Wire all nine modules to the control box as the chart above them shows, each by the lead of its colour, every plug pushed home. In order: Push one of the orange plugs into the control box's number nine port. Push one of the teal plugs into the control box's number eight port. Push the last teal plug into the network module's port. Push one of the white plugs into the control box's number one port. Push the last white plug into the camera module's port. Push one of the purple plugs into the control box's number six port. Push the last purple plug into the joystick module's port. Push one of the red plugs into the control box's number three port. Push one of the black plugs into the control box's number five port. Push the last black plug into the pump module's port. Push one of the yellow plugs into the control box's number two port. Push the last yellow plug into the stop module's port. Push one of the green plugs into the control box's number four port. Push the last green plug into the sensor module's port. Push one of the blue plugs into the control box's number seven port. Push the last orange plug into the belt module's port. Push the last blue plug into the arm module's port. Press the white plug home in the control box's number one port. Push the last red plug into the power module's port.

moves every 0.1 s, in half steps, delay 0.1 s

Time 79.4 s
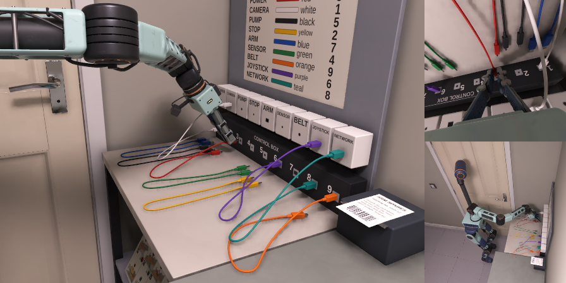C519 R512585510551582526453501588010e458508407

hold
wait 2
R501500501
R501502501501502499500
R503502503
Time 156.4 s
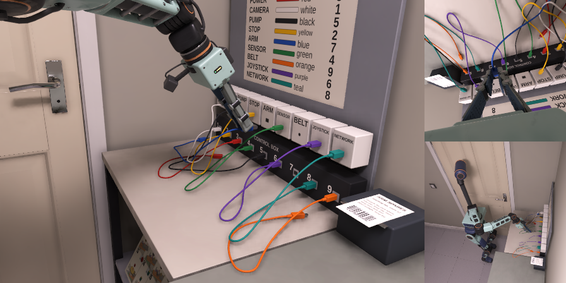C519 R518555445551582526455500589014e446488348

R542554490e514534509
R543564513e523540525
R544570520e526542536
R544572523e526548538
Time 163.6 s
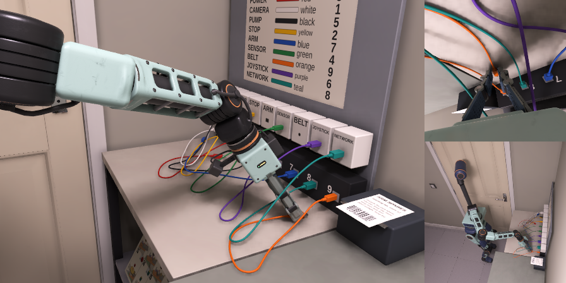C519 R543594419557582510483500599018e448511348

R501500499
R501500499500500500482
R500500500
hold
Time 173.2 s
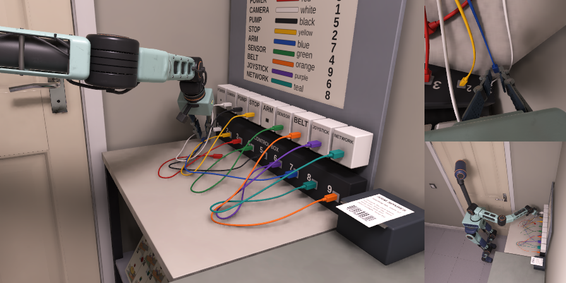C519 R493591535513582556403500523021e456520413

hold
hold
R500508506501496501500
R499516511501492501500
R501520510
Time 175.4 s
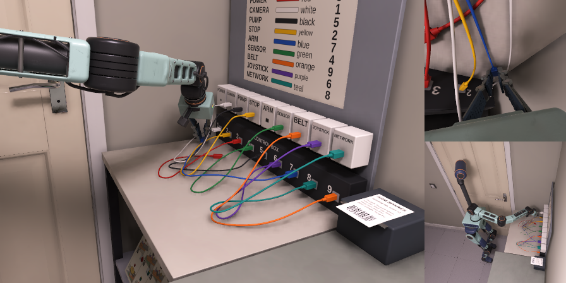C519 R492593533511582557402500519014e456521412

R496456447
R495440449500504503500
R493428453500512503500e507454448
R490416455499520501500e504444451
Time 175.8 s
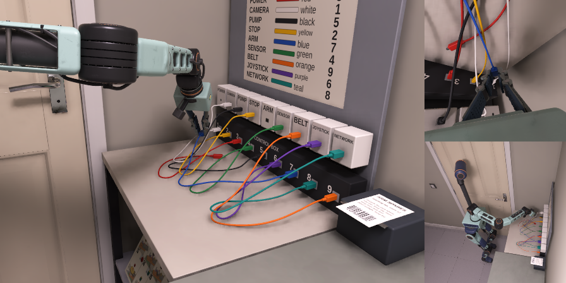C519 R491582521513581557403500522014e459515398

R489410457499528501500e500430455
R489410457499532501500e496426466
R491414460499532501500e493430474
R493434471499524501500e493448483
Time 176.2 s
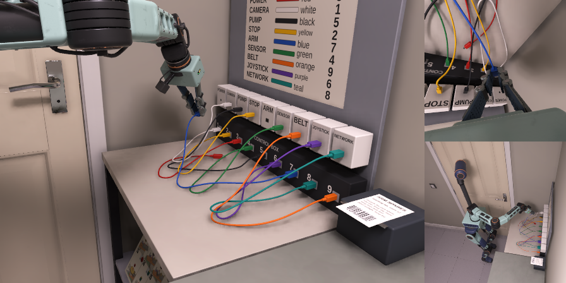C519 R489563511525581552410500543014e459501388

R494456481499516501500
R499478490
R500492497501504501500
R500498500
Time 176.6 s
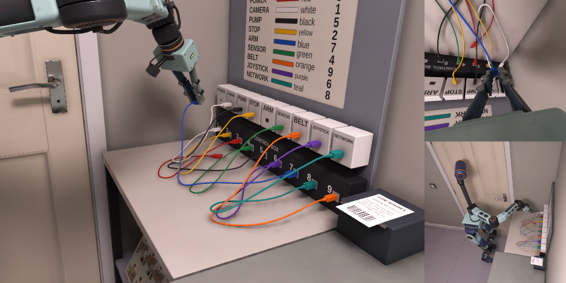C519 R488555508530582549414500552014e458492385

R500498500500500500500
hold
hold
hold
R506500489500506500500
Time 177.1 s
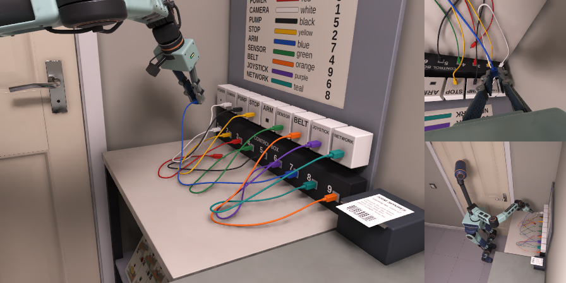C519 R488554508530582549415500552014e458492385

R519498476500512500500
R534496457500520500500e496492474
R546494441500528500500e495492467
R550494432500532500500e494490466
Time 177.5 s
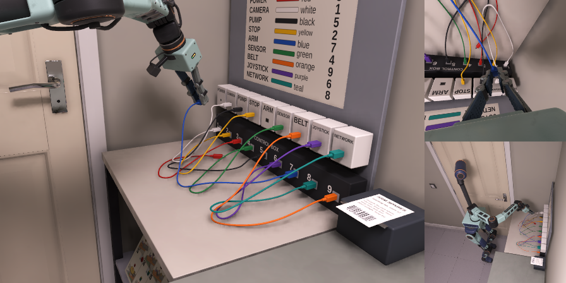C519 R492554502534582546420500559014e457491382

R551494431499532501500e492484470
R553496430499532501500e492486473
R554496431500534500500e493488477
R554498437499532499500e494492481
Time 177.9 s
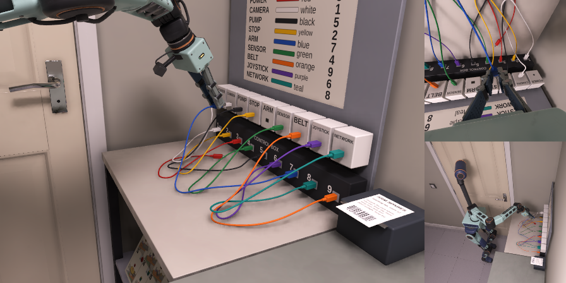C519 R503553488544582537436499577014e456488375

R553502445499528499500e498496491
R556518469500520500500e504512504
R557530495500512500500
R554536516
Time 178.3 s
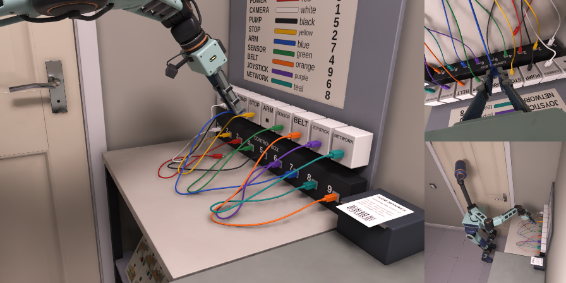C519 R515554476550582527453499588014e455489373

R548530521
R533518516
R521508511
R509500508
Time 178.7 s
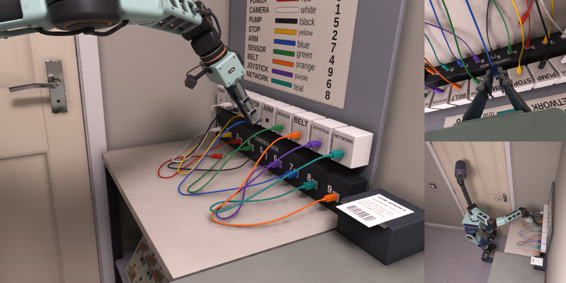C519 R525560480551582526455499589014e457493380

hold
R501500501
hold
R500500500
hold
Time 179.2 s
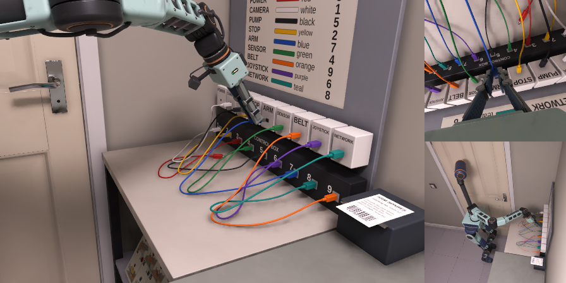C519 R527560481551582526455499589014e457493381

hold
R503500500
R505500503
R511500506e503508513
R515500508499502499500e503510516
R515500508
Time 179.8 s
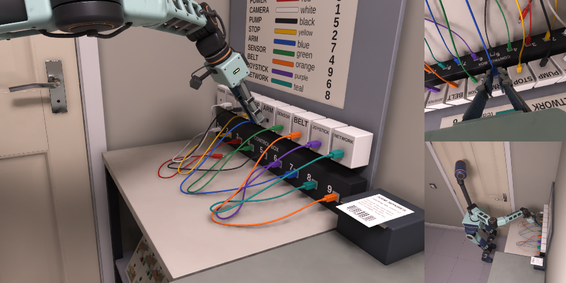C519 R528560481551582526455499589014e458494382

R515500508
R518496508
R518498508
hold
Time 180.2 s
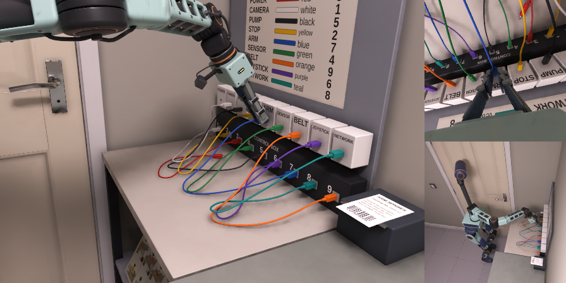C519 R531561483551582525456500590014e458495385

hold
R501498499
R493496495
R490496495
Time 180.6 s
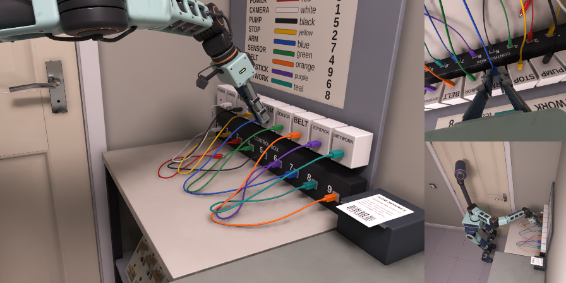C519 R531561483551582525456500590014e458495385

hold
hold
R493496495
R493496495499500501514
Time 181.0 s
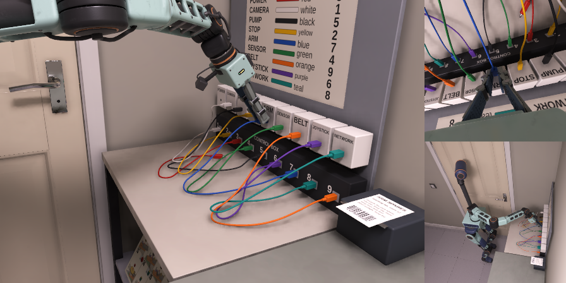C519 R531561483552581526455500590014e458495384

R493496495499500501507
hold
hold
hold
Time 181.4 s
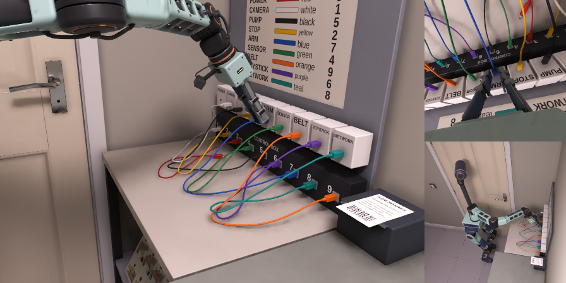C519 R530560482552582525455500589022e458494384

hold
R499502501501500501500
R499504501501498501478
R499504499
hold
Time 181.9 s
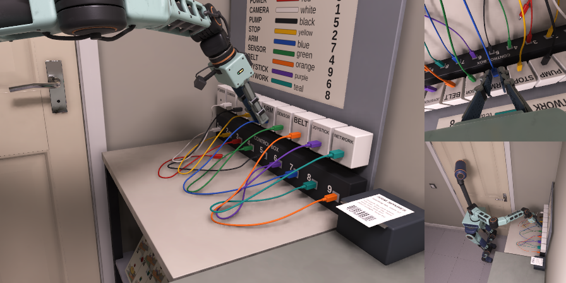C519 R530561482551582526455500589017e458495384

hold
hold
hold
R503500500
R507500502
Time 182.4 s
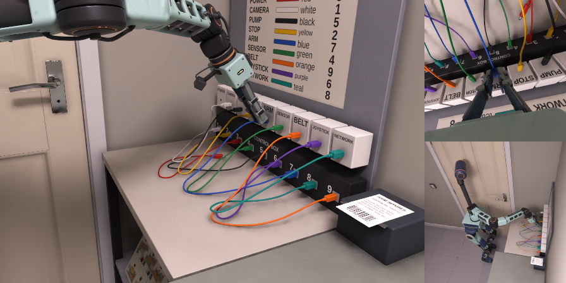C519 R530561482551582526455500589015e458495384

R514502507
R518502508
R517502507
hold
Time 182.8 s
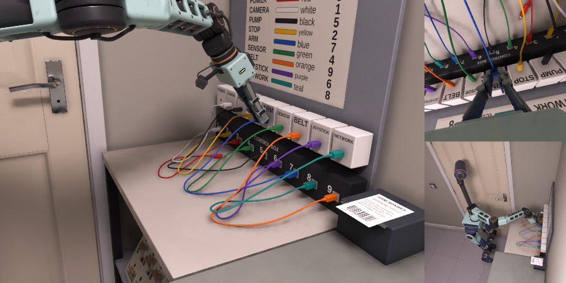C519 R531561483550583526455500589015e458495385

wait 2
R507502502
R499502499e501504492
R497502497
hold
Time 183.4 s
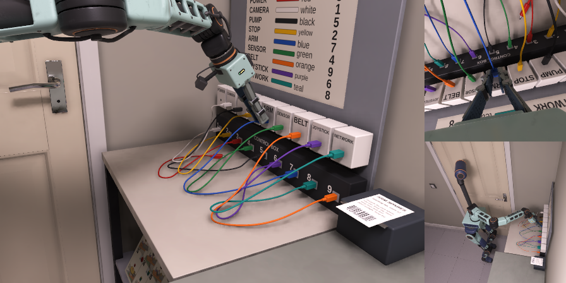C519 R531561483551582526455500589015e458495384

hold
R497500497499500501514
R497500497499500501507
hold
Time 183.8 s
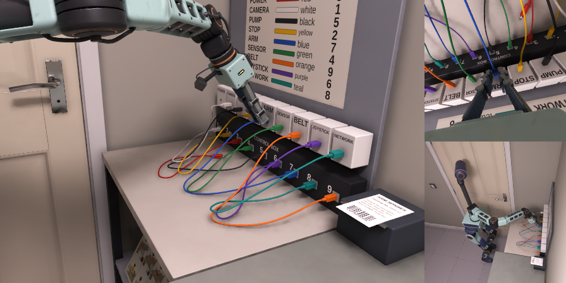C519 R530561482551582526454500589021e458495384

hold
hold
hold
R493490498
R485476495
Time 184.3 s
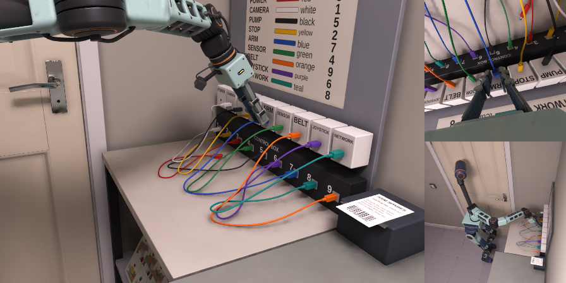C519 R530561482551582526454500589022e458495384

R472456490
R459448493500502500504e491468478
R451460514e496476501
R448480544e498482525
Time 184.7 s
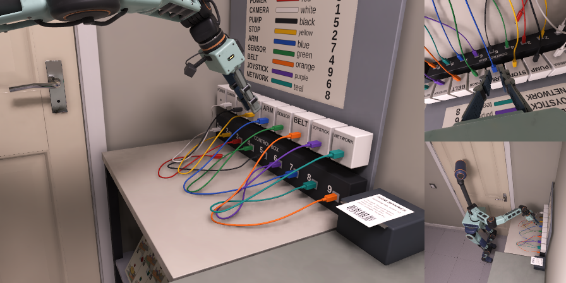C519 R523551481552582526455500589025e457490380

R446502572e502494551
R447516585e504504568
R446522587e502506575
R445522589e499510578
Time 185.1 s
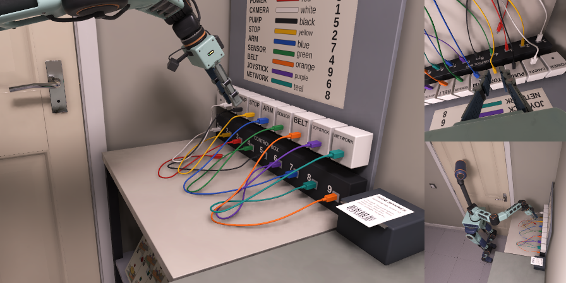C519 R511552496551582526455500589026e457488390

R446522587e495510579
R446522587e492516582
R446520587e488518583
R446520587e482516582
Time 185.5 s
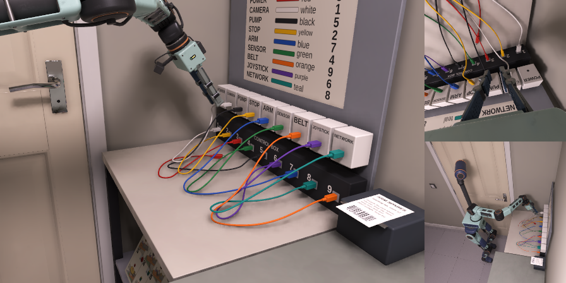C519 R499557516551582525455500590026e456490408

R452524585e478516581
R458528580e475520578
R483540563e479530561
R508552546e484540546
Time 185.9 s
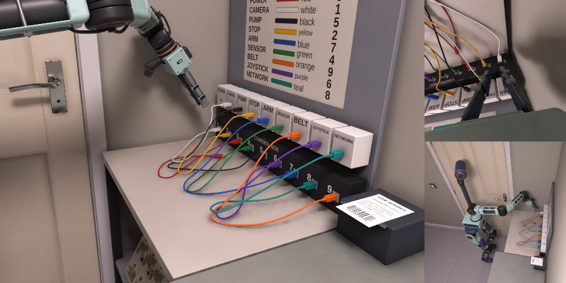C519 R489563534551582525455500590026e451494426

R531564532e488544535
R537564524e490548528
R532550515e492534518
R524534509e494520511
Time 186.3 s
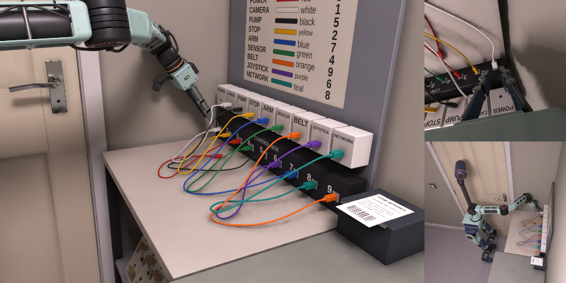C519 R495576540551582525456500590026e448504436

R512514505e498514504
R504506502e500508497
hold
R501500499
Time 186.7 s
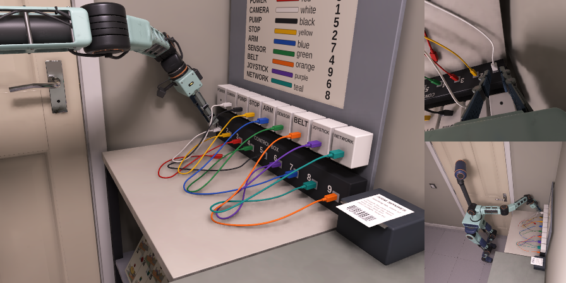C519 R498579541551582526455500589026e447507438

hold
hold
hold
R500510500502500496500
R500518500505500493500
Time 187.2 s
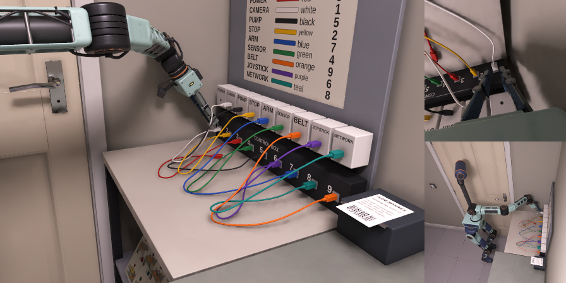C519 R498579541551582526455500589026e447507437

R503524500505500493500
R507524502505498493500
R507520505502498496500
R507514502
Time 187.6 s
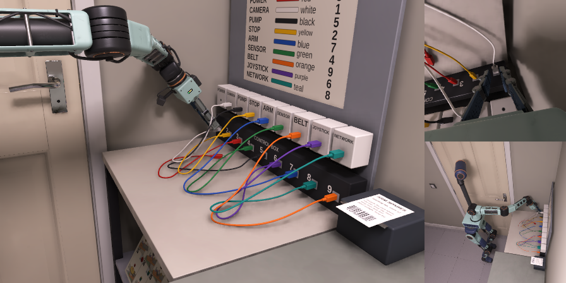C519 R498584541555578529455499589026e448509436

R504506502
hold
R500500500
R500500500500500500474
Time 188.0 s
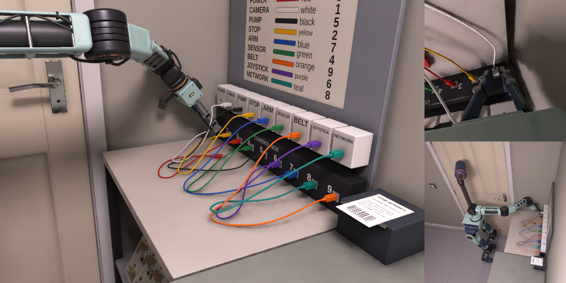C519 R499585542556578529455500589026e447510437

hold
hold
hold
hold
